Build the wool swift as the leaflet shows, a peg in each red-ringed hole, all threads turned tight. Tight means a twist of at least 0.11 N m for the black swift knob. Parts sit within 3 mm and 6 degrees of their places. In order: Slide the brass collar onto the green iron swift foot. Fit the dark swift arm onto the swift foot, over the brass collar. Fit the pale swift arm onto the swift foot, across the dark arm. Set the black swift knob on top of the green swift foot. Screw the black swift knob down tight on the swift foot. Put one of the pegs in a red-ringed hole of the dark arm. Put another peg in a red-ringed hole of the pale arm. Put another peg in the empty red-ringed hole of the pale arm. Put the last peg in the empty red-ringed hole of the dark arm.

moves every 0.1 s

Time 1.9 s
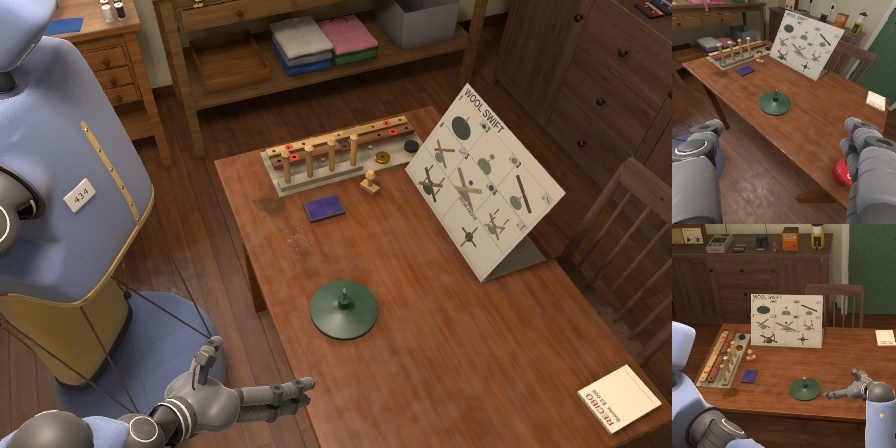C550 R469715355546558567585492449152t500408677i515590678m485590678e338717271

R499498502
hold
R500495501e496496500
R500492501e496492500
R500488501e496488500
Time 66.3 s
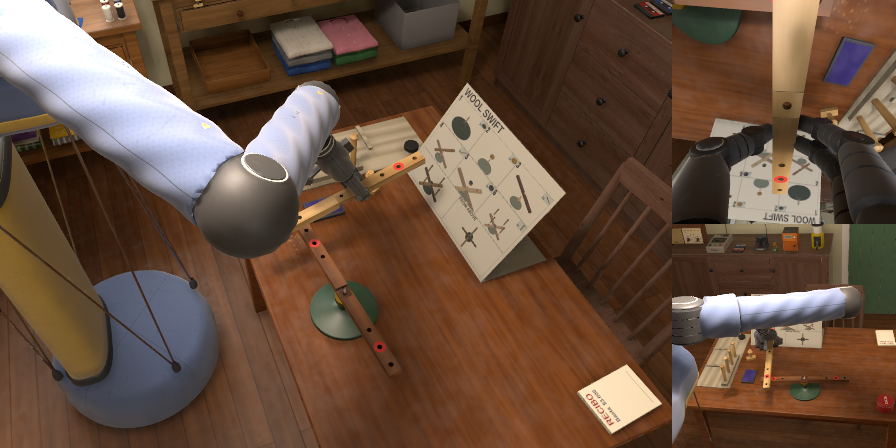C550 R515738476544588520454503589023t500477676i515523678m485523677e473618358

R501514445497500503500e471491464
R501515446498500504500e470492466
R501516446498501505500e471494469
R501518446499501506500e473493473
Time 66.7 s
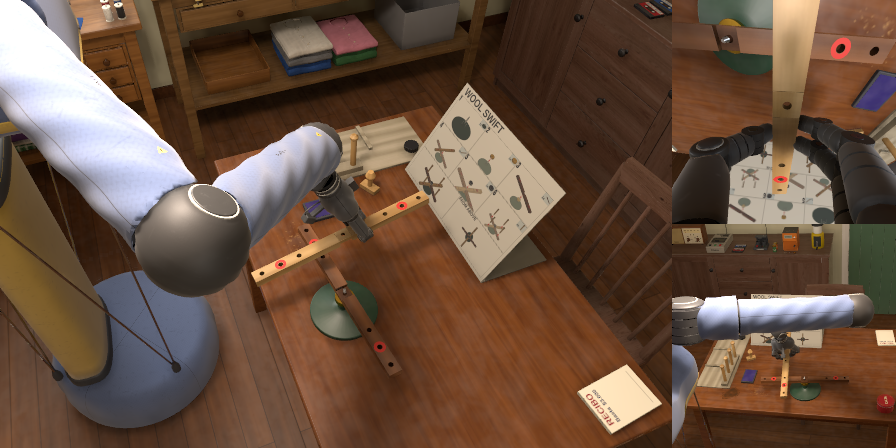C550 R516745453539591517454504589023t500477676i515523678m485523677e461615344

R501518448499500506500
R501517455499500505500
R500515465499500504500
R500511478500500503500
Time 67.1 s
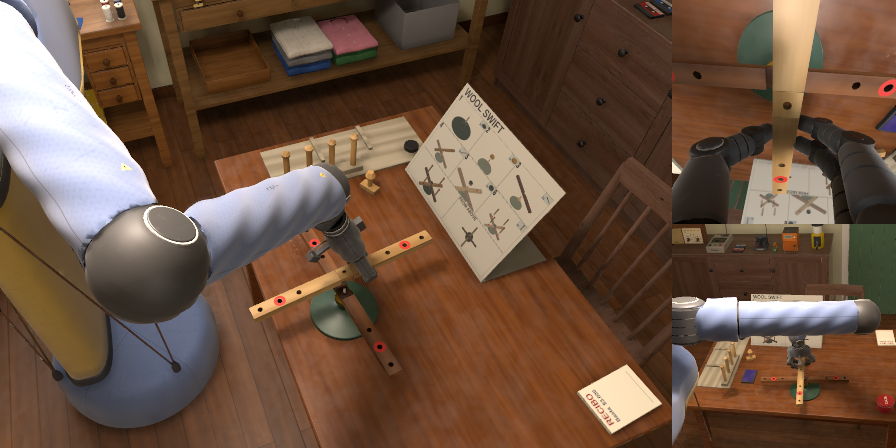C550 R517754434532593516454501589023t500477676i515523678m485523677e452613336

R500506488500501502500
R499502496
R499501499
hold
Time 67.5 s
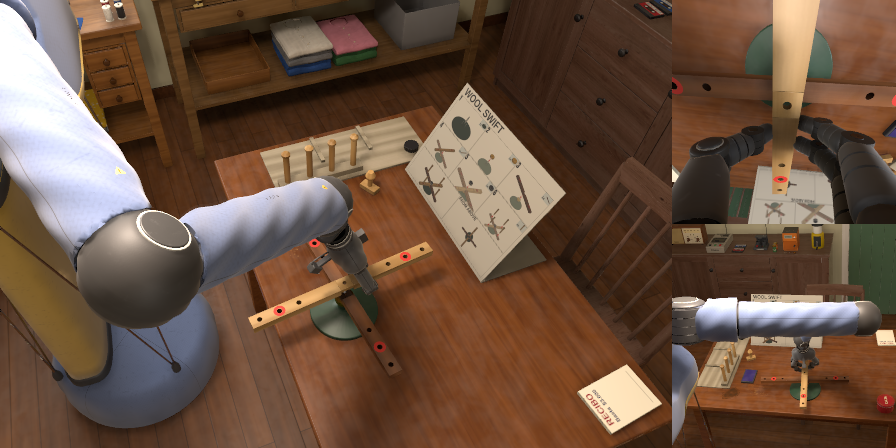C550 R517756430530594516455500589023t500477676i515523678m485523677e451614335

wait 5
Rt500526489i500477491
hold
hold
R499499502
R499501502500499501500
R499503502
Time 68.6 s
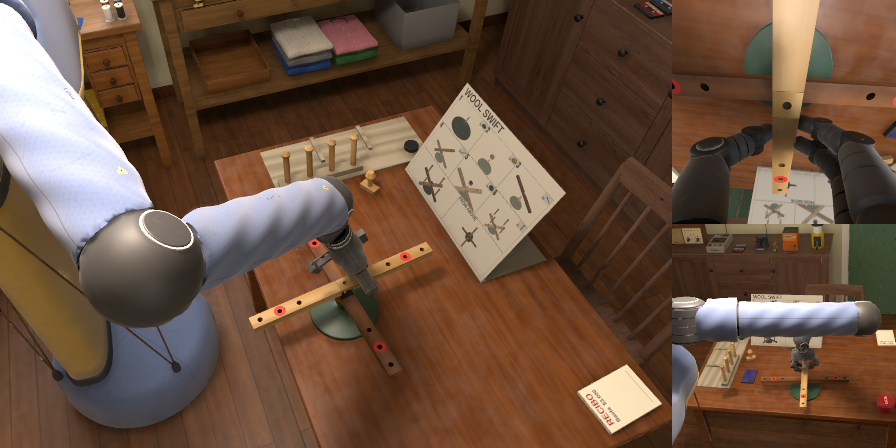C550 R517757431530594516454499589023t500477676i515523678m485523677e452614335

R499504502500499501500
R499504503500500501500
R499503502500500501500
R499503502500500501500
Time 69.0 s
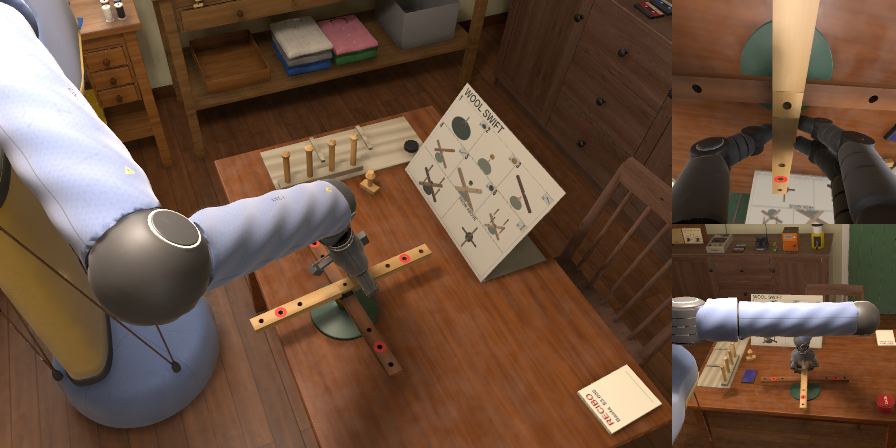C550 R517759431529594516454499589023t500477676i515523678m485523677e453615337

R499503501
R499503501500500501500
R499504501
R499504501
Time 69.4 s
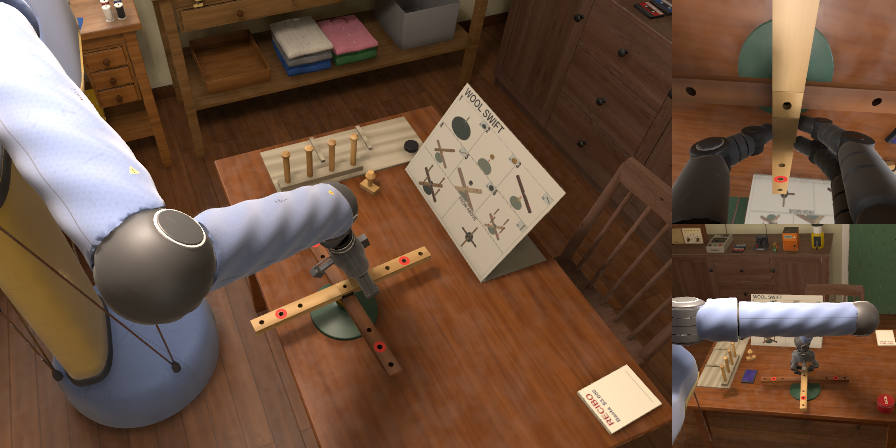C550 R517762432527595517454498589023t500477676i515523678m485523677e454616337

R499504501
R498504501
R498504501e503502503
R498504500e503500502
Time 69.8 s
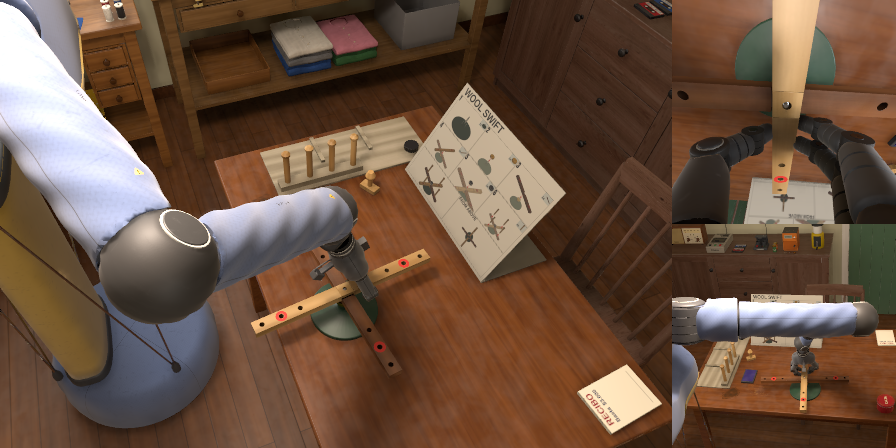C550 R517764432527595517453498588023t500477676i515523678m485523677e455617338

R499503500
R499504500
R499504500
R499497500
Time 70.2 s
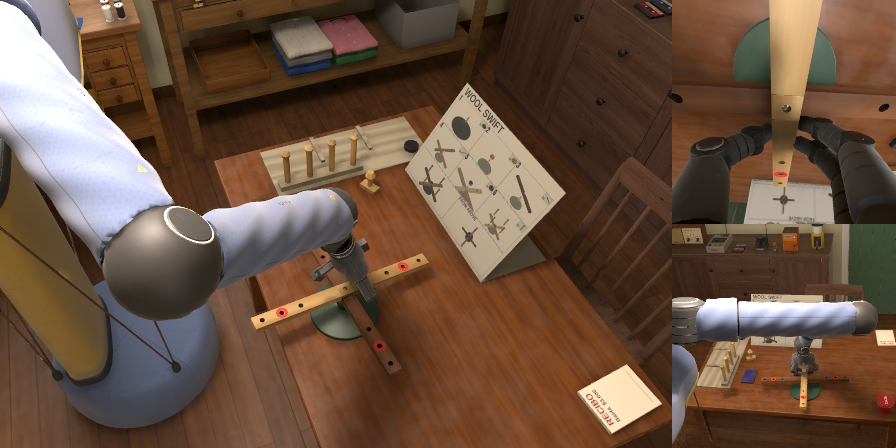C550 R517765432527595517454497589023t500477676i515523677m485523677e456618339

hold
hold
hold
hold
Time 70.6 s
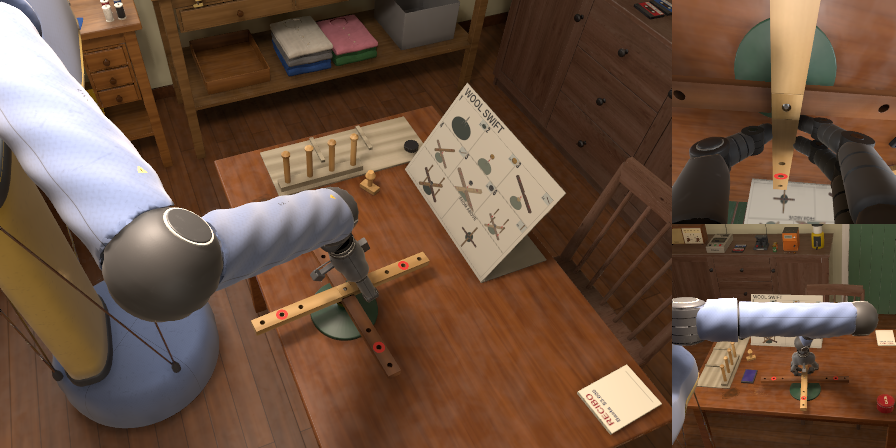C550 R517765432527595517453498588023t500477676i515523678m485523677e455617339

hold
R499499500
R499501500
R499503500
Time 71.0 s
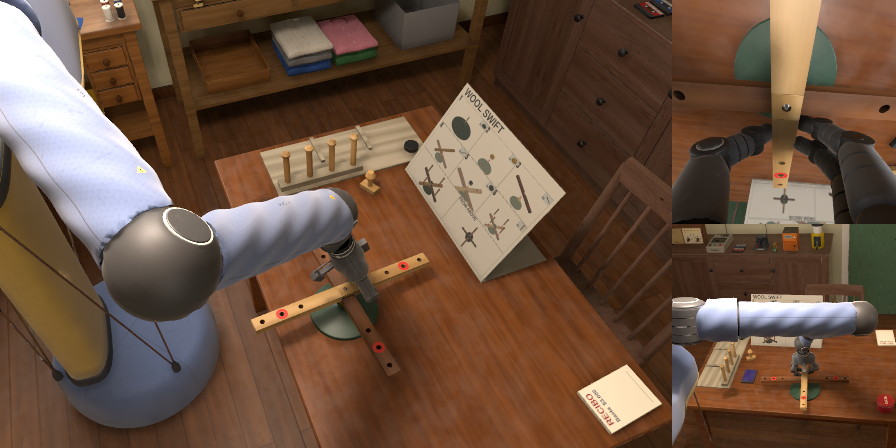C550 R517765432527595517454498589023t500477676i515523677m485523677e455617339

R499504500
R499504500
R499504500500499499500
hold
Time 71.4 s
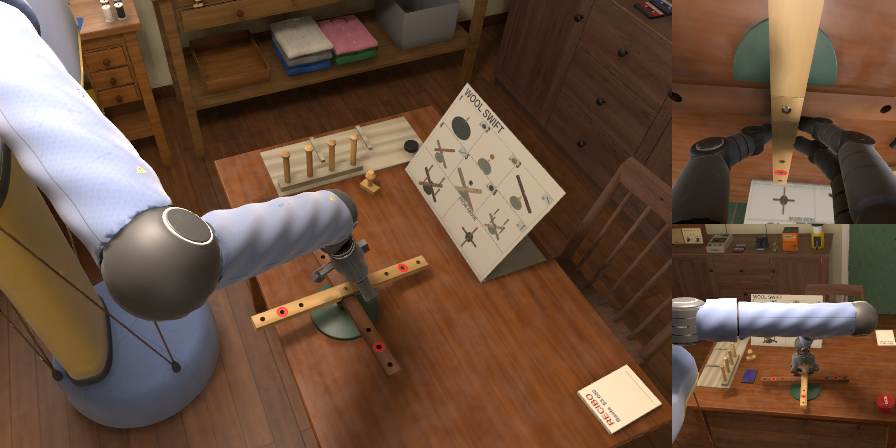C550 R517766432527595517453497588023t500477676i515523677m485523677e455618339

R499498500500500500500
hold
hold
hold
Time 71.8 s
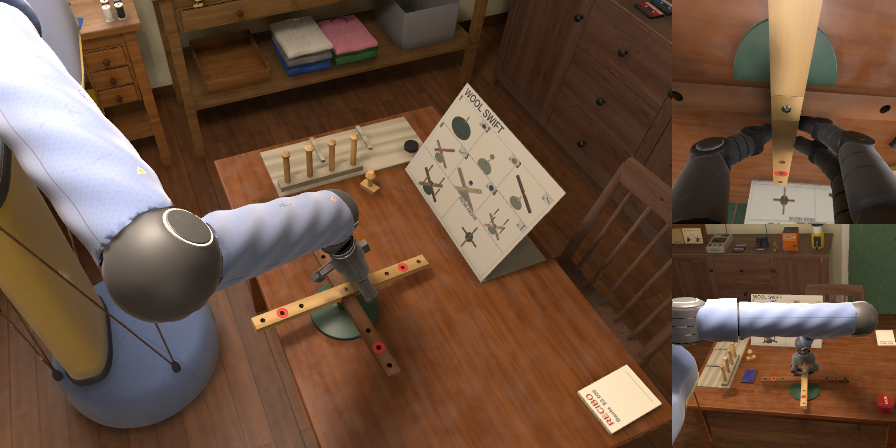C550 R517765432527595517453497588023t500477676i515523678m485523677e455618339

hold
hold
R498500501500500499500
R497502501499500498500
R497503501
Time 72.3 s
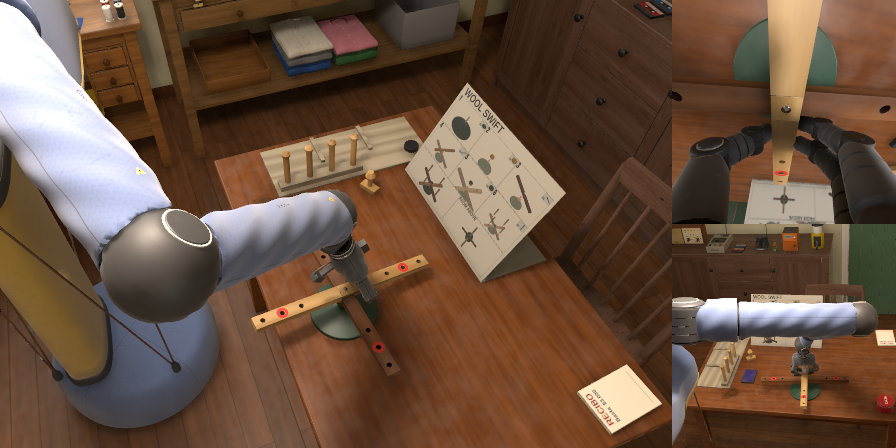C550 R517766432528595517453498588023t500477676i515523677m485523677e455618339

R498503501
R498503500
hold
R499503500
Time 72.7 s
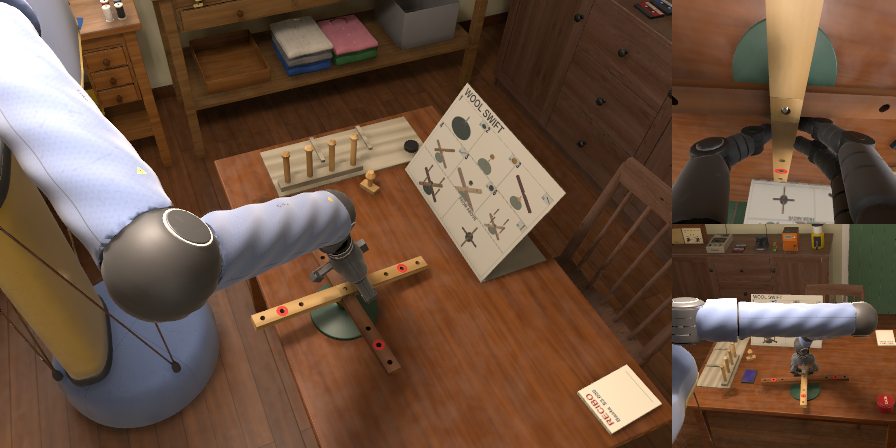C550 R517766432528595517453498589023t500477676i515523677m485523677e455618339

hold
hold
hold
hold
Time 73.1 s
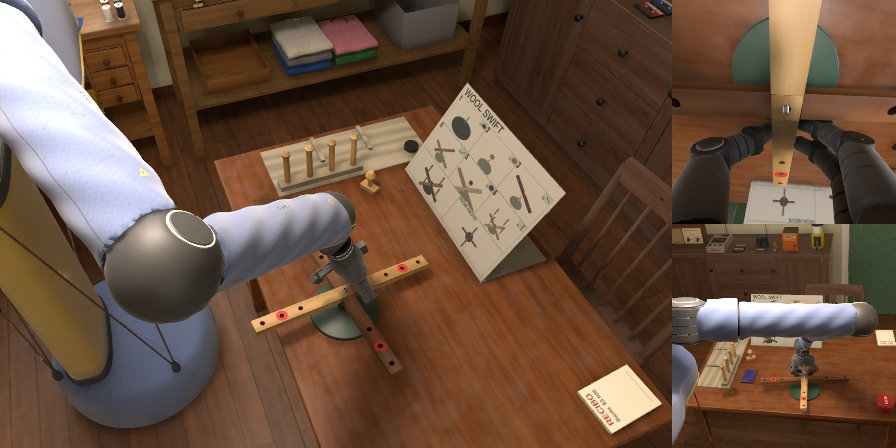C550 R517767432528595517453498588023t500477676i515523678m485523677e455619339

Rt500514495i500487496m500488496
Rt500501500i500499500m500499500
Rt500499500i500501500m500501500
Rt500498500i500503500m500503500
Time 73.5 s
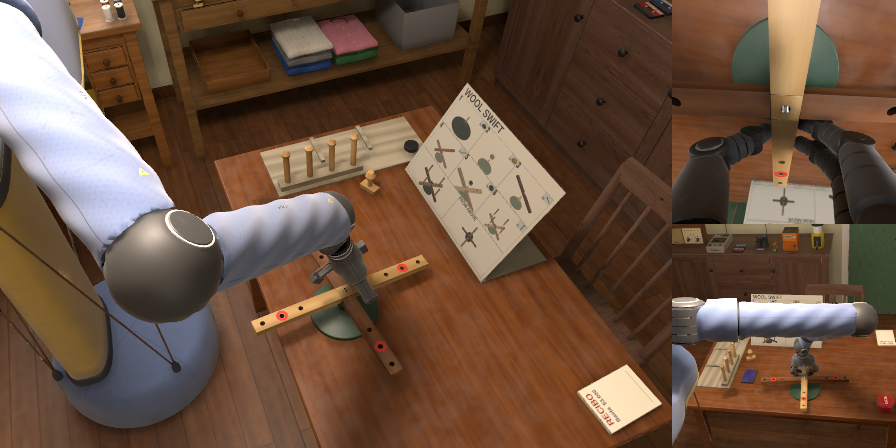C550 R517767432528594517453498588026t500475676i515524678m485524678e455619339

Rt500497500i500503500m500503500
Rt500493500i500508500m500507500
Rt500492500i500508500m500507500
Rm500506500
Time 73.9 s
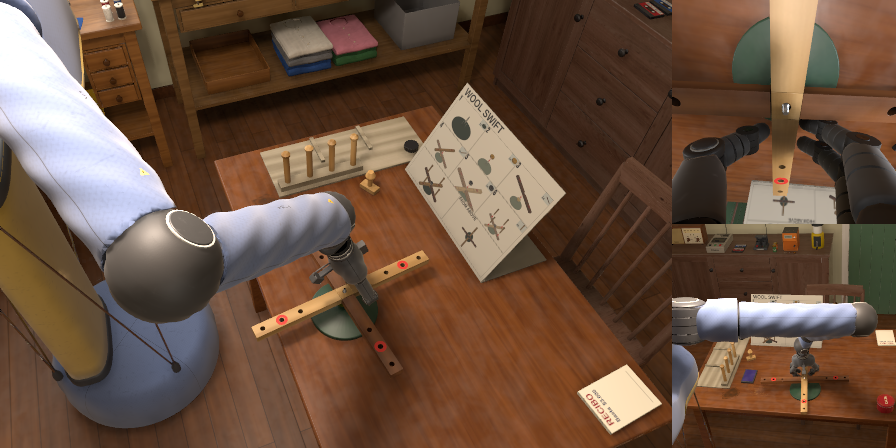C550 R517767432528594517453498588039t500468676i515531678m485530678e455619339

hold
hold
hold
hold
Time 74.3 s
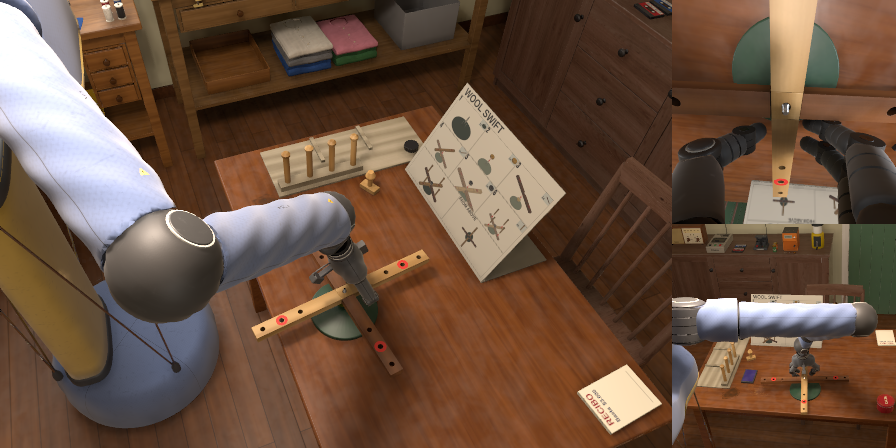C550 R517767432528594517453498588045t500465676i515533678m485533678e455619339

hold
hold
R498488501t500497500i500503500m500503500
R498477501
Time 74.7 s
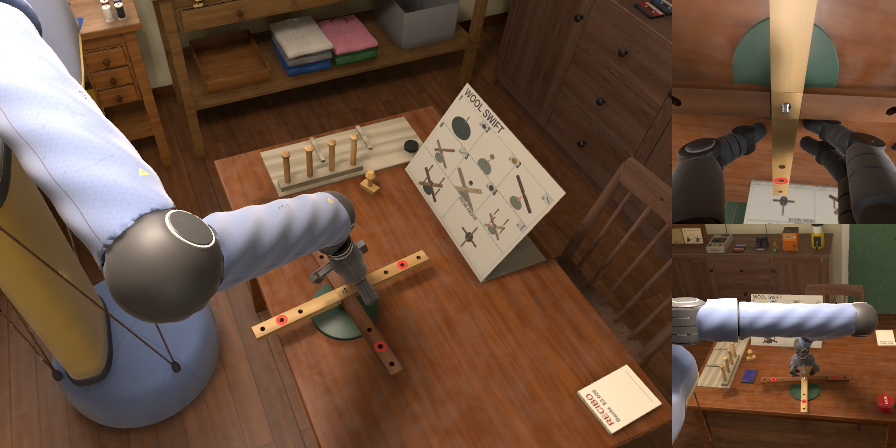C550 R517766432528594517453498588046t500465676i515534678m485534678e455618339

R499464502m500503500
R500454505500501500500
R502446509500503499500e494482492
R502445514500504499500e499481496
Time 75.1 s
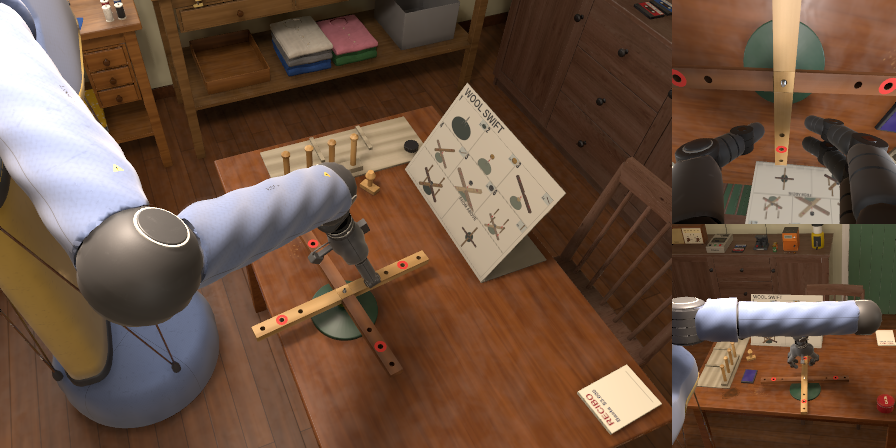C550 R517748433530594516455499589051t500463676i515536678m485536678e451612334

R505445522499506498500
R507447527499507497500
R508451534500509497500
R509455539500511497500
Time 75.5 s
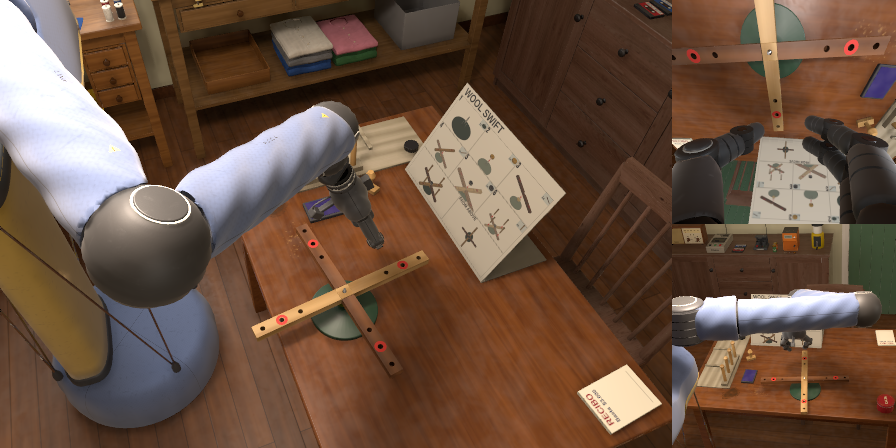C550 R520727443535593513464500593051t500462676i515536678m485536678e456606337

R511460545501513496500e536492533
R513465548502514496500
R513471551503514495500
R513476552504514495500
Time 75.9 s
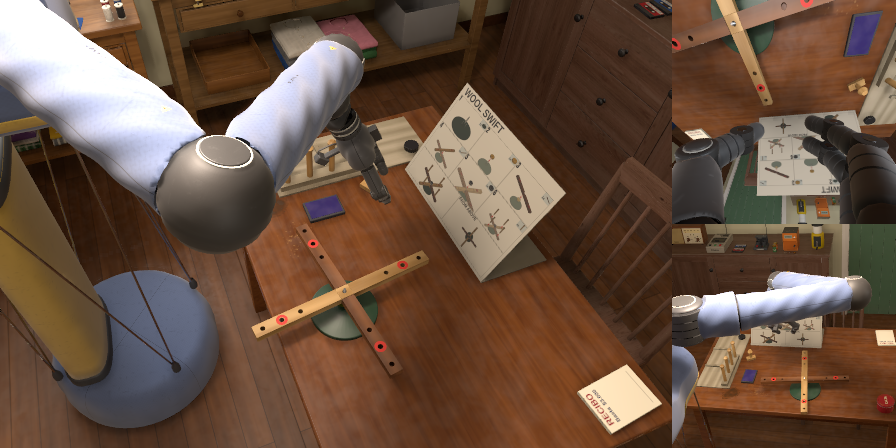C550 R526712462542590509483499599051t500462676i515536678m485536678e471604353

R514481554506515495500e536500548
R514485554507515496500e534498549
R514489555508515497500
R515494556509515498500
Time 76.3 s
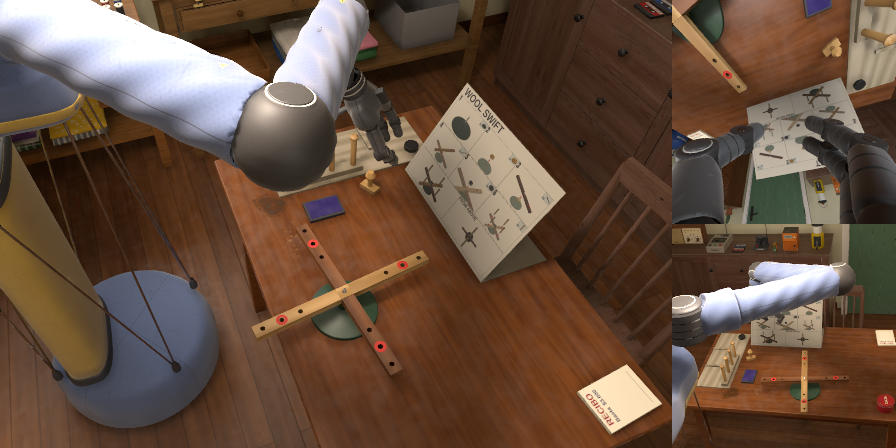C550 R533706485549587508504489599051t500462676i515536678m485536678e487603375

R515499556510514499500
R515502555510514501500e520510545
R515506554510514503500e518509544
R516509555509513506500
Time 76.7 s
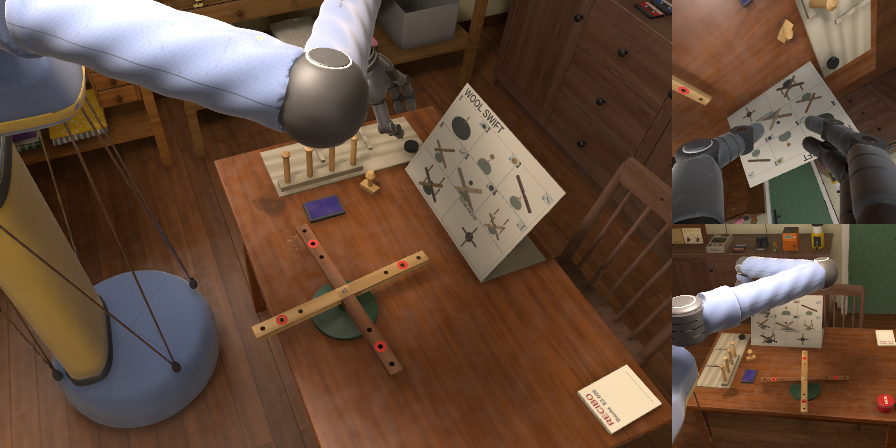C550 R540707508549587510525475594051t500462676i515536678m485536678e496607396

R515513553508513508500
R515517552507513510500
R515522550506512512500
R515525549504512513500e508517556
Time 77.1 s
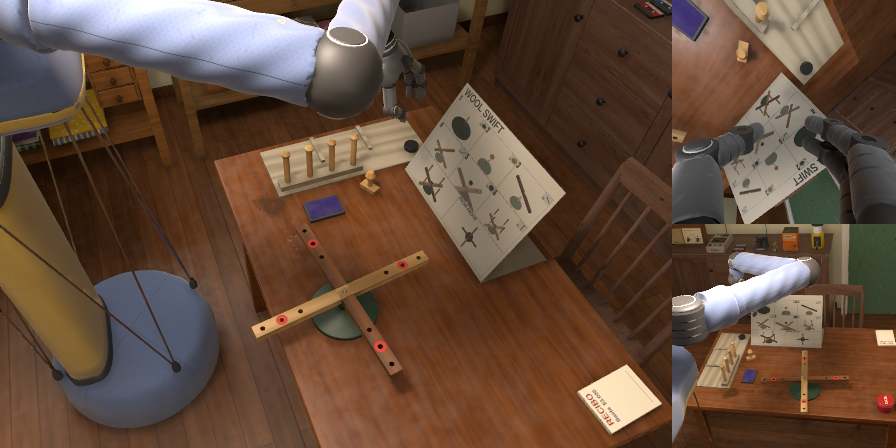C550 R547715530537592510546472584051t500462676i515536678m485536678e501614418

R514530546502512513500
R513533544500511514500
R512537539500511513500
R511541536499510512500
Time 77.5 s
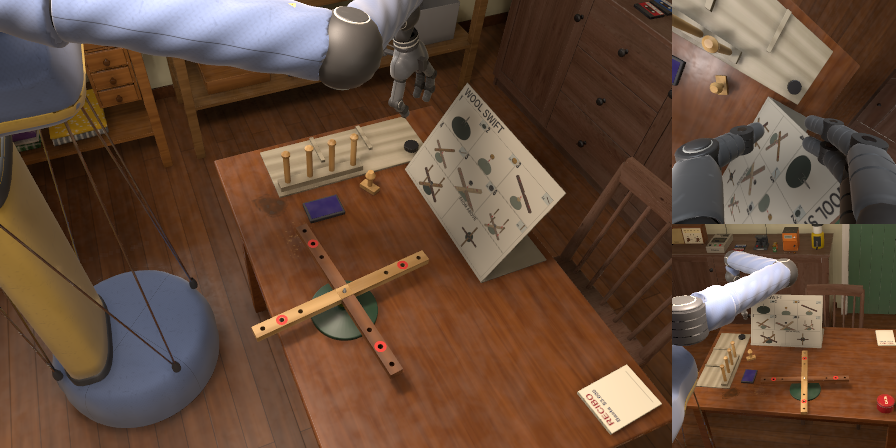C550 R553730548518598506565484574051t500462676i515536678m485536678e502622445

R509545530498509510500
R508548526498507509500
R506551520498506506500e482526566
R504552515498504504500e478525563
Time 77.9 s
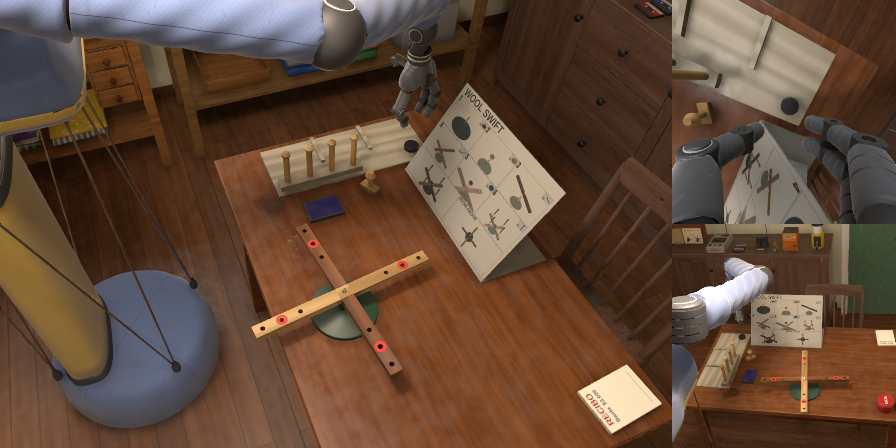C550 R557751560504600501575497566051t500462676i515536678m485536678e496633473

R503545510499502502500
R501538505500501500500
R501525500500501499500
R499515498
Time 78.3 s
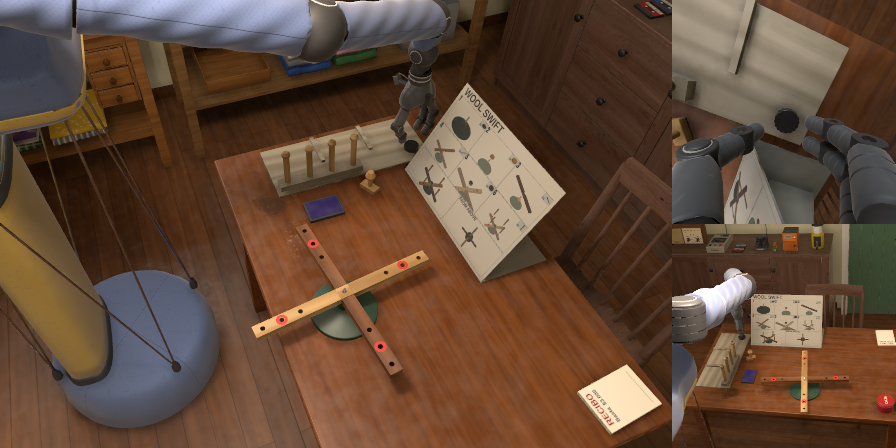C550 R558768563500600500577500564051t500462676i515536678m485536678e489641488

R499506499
R498503500
hold
R498499500
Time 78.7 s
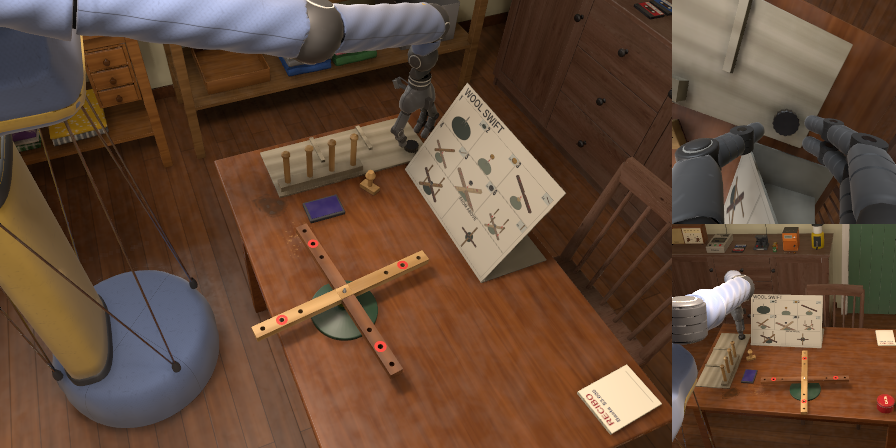C550 R558770563501600500577499564051t500462676i515536678m485536678e488642490

hold
hold
hold
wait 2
R497498499
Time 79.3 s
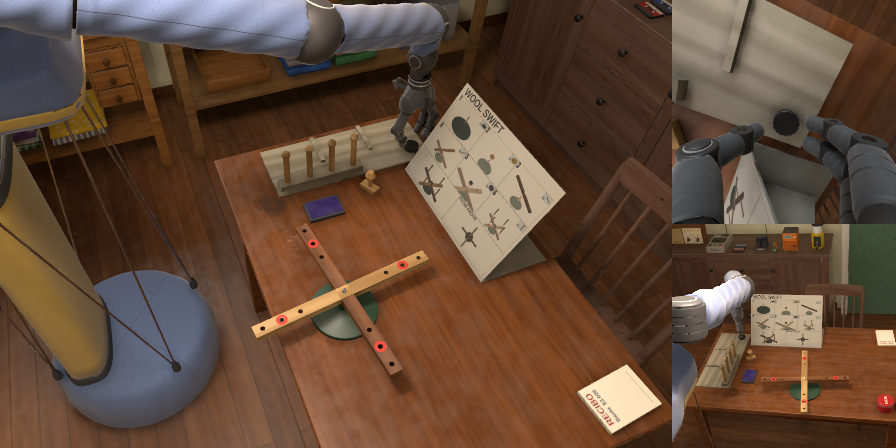C550 R558770563501600500577499564051t500462676i515536678m485536678e488642489

hold
hold
hold
R499505500i500499500
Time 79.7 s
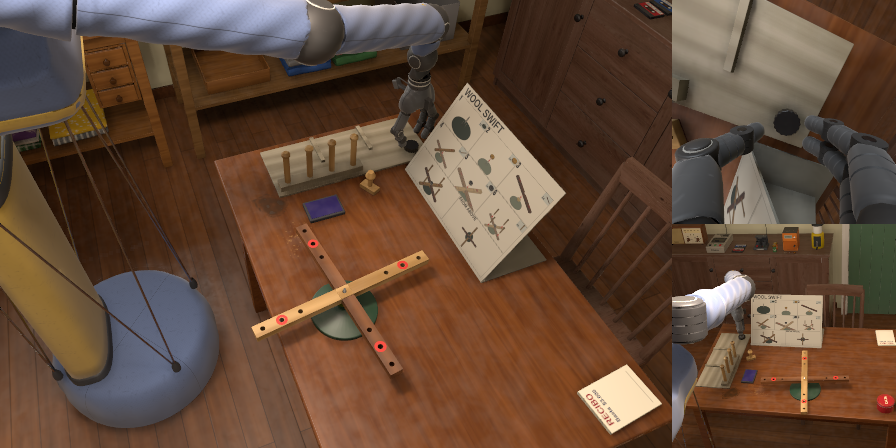C550 R558770563501600500577499564051t500462676i515536678m485536678e489642489

R500512501499500501500t500503500i500497500m500498500
R499515501t500499500i500499500m500500501
R498512502t500500501m500499500
R498509499t500499500
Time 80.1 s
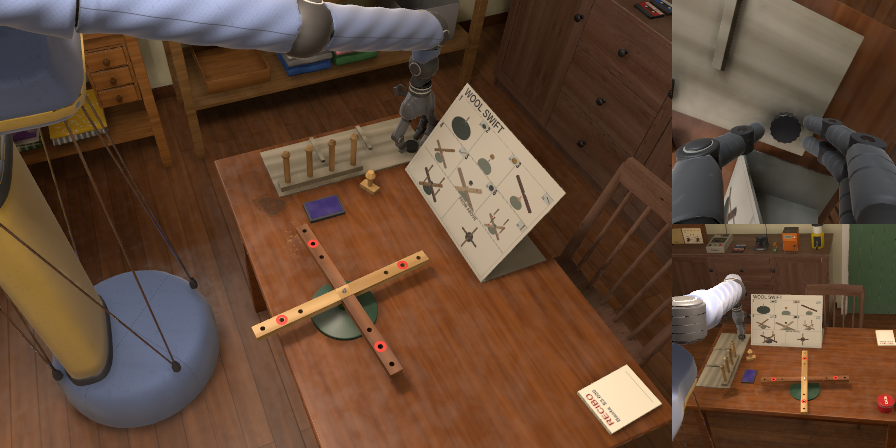C550 R559777563500600499577500564050t500463677i515535678m485536678e483645499

R497505499
R496502498
R496500498
R496499499
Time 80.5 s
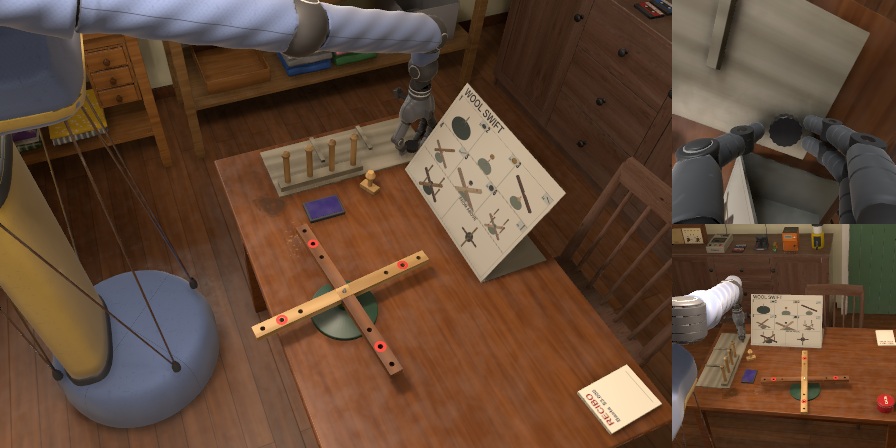C550 R559778563500600499577500564050t500463676i515535678m485535678e481647501

hold
hold
hold
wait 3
Rt500504500i500495500m500495500
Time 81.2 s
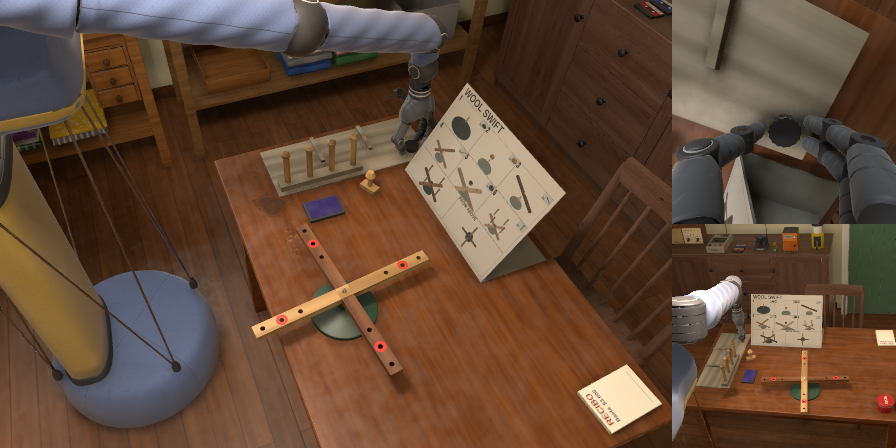C550 R559778563500600499577500564050t500463676i515535678m485535678e481647502

hold
Rt500504500i500495500
Rt500504500i500495500m500495500
Rt500504500i500495500m500495500
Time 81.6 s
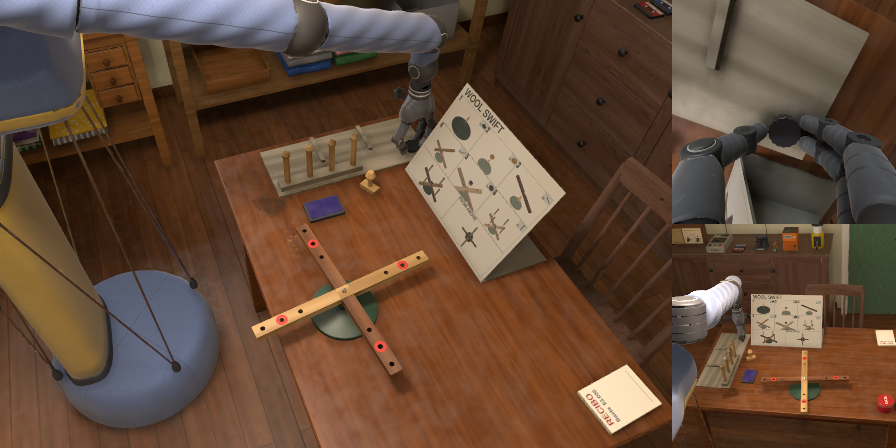C550 R559778563500600499577500564040t500467676i515529678m485530678e481647502

Rt500504500i500495500
Rt500501500i500499500m500495500
Rt500499500m500496500
Rt500501500i500499500m500501500
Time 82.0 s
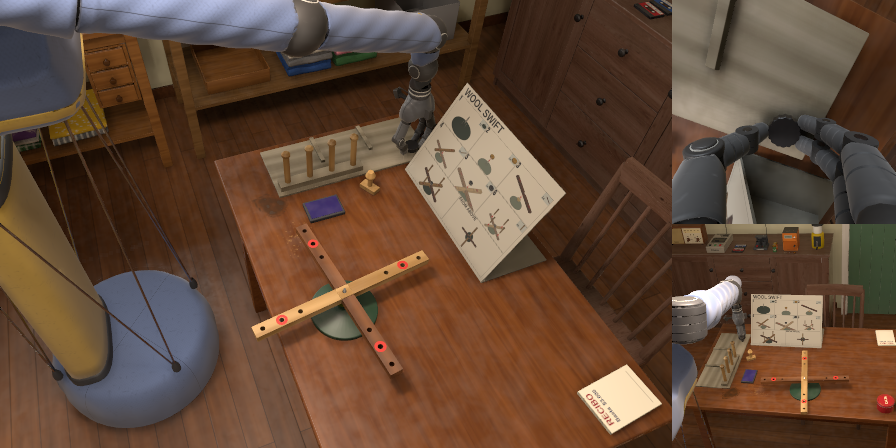C550 R559778563500600499577500564035t500469677i515527678m485525678e481647502

Rt500505499i500496499m500499499
Rt500509498i500493498m500496499
Rt500509498i500492498m500494499
hold
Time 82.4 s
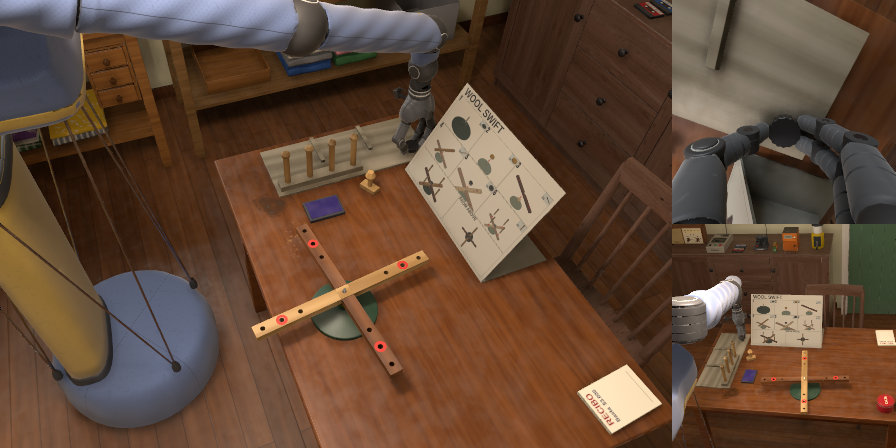C550 R559778563500600499577500564033t500470676i515527678m485526678e481647502

Rt500508498i500492498m500494498
Rt500509498m500494498
hold
hold
Rt500509497i500492498m500494498
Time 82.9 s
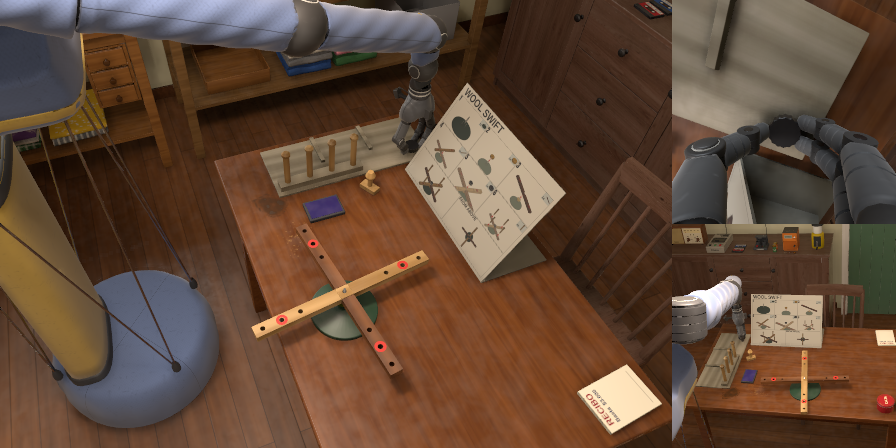C550 R559778563500600499577500564032t500471677i515526678m485525678e481647502

R496496499m500493498
R496487500t500510497
R497474501
R498459500500498500500
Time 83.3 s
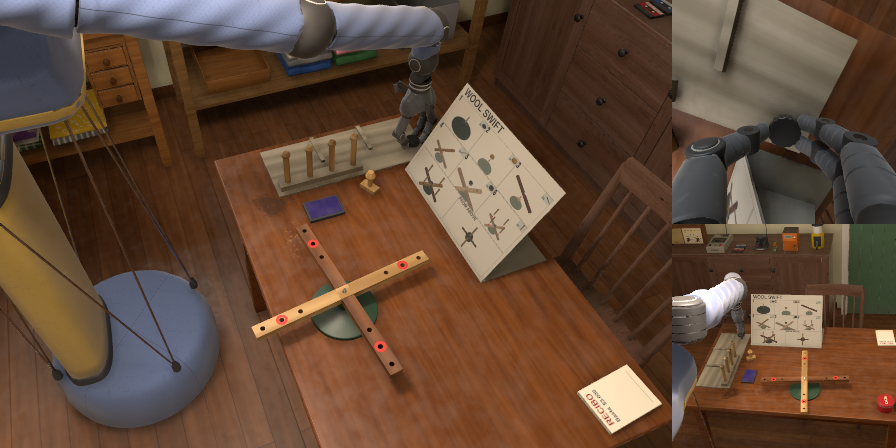C550 R559772564501600499576500565032t500471676i515526678m485525678e484644497

R497450500500496501500
R496444495500492501500e520469473
R494444490500489501500
R492446481500485501500
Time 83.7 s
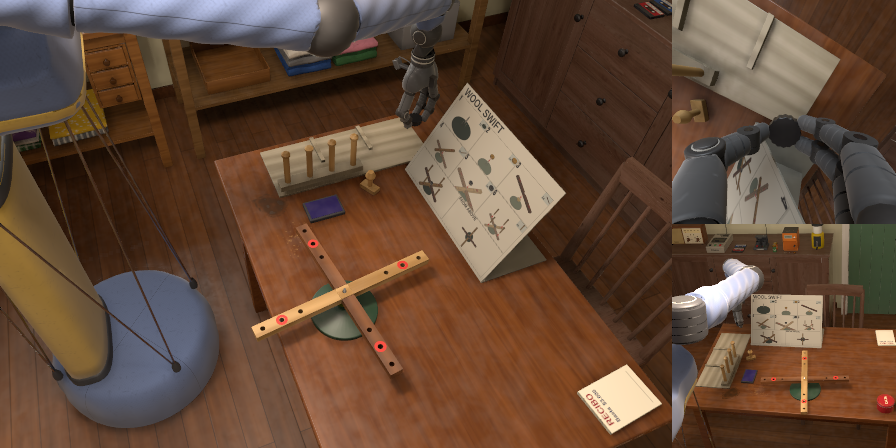C550 R558749561501600500567500574032t500471676i515526678m485525678e495632480

R489451475500482501500e517471458
R488458470500481501500e517463461
R488465469500480501500e515454467
R487472467499480501500e511452469
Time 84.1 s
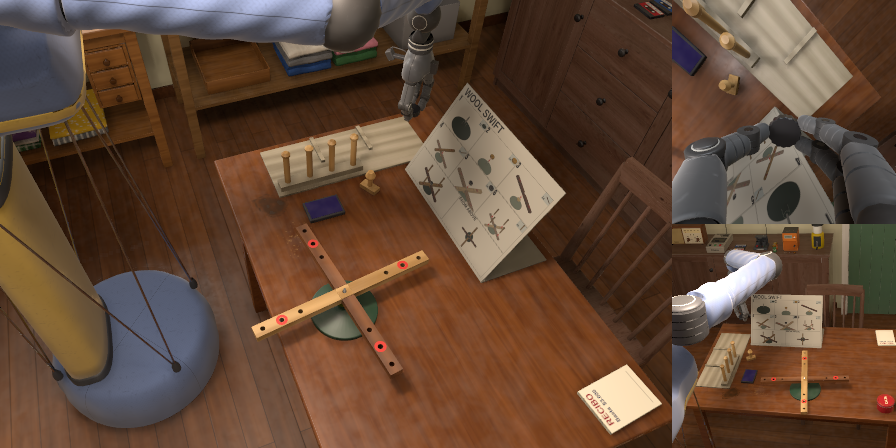C550 R553733548501600500544499590032t500471676i515526678m485525678e502616460

R486476466499480501500e507460467
R485480465499480501500e505474467
R486483464499480501500e502480465
R486486464500481502500
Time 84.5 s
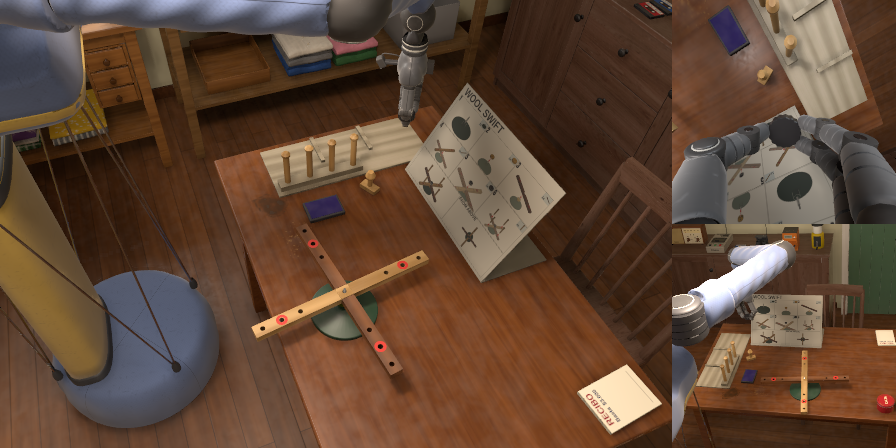C550 R547726533502600499517500599032t500471676i515526678m485525678e505602444

R487487464500481502500
R486489464499480501500
R485490465499480500500
R485492464499481501500
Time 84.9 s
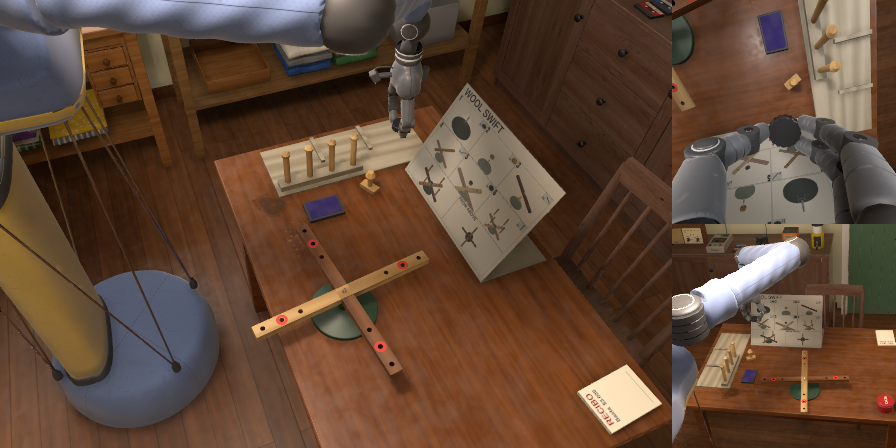C550 R541722518501600500488501599032t500471676i515526678m485525678e504596428

R485494463500481501500
R486495463500480500500
R485496462499480500500e493489468
R484498463499481501500e493489469
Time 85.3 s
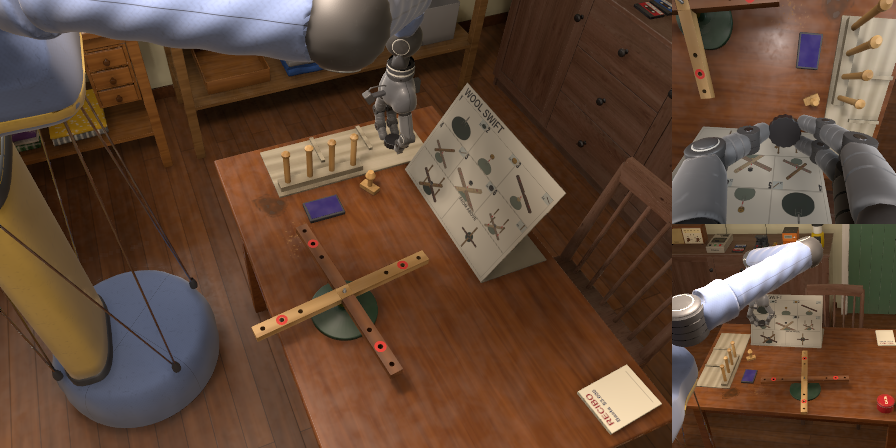C550 R535721502501600500460501592032t500471676i515526678m485525678e501591412

R485498463499481501500e491498464
R485500463500481501500e489503463
R484502462499481500500e488504463
R485501462499480500500e488497467
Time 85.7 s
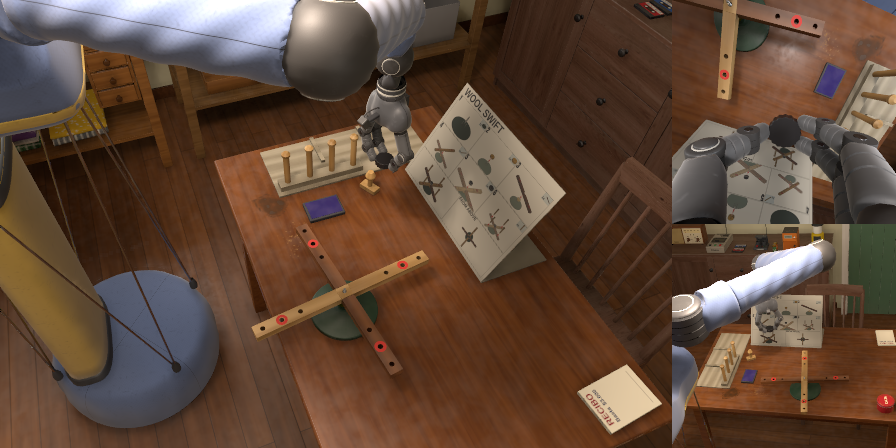C550 R529721486501600500436501577032t500471676i515526678m485525678e497590396

R484503462499480501500
R485504463500481501500
R485505463500481500500
R485507461499481500500
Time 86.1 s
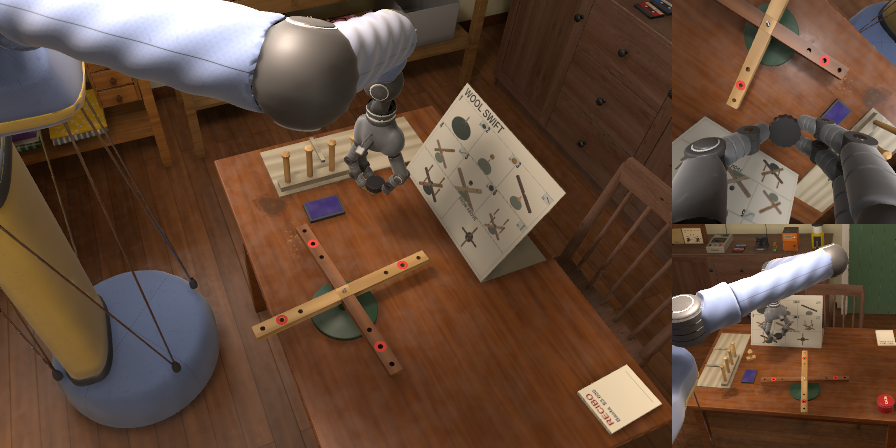C550 R523724469501600500417501555032t500471676i515526678m485525678e491589382

R484508461499481500500
R484510461499481500500e482502468
R484512462500480500500e481503469
R484513462500480501500e481502470
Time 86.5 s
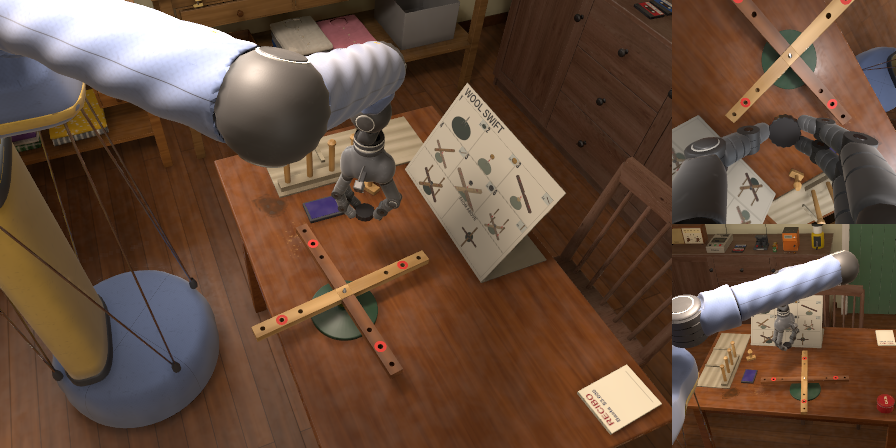C550 R517729453501600500404501529032t500471676i515526678m485525678e483590368

R484515461500481501500e478513467
R484518461499481500500e475519465
R483524460499481500500
R485527462500481500500
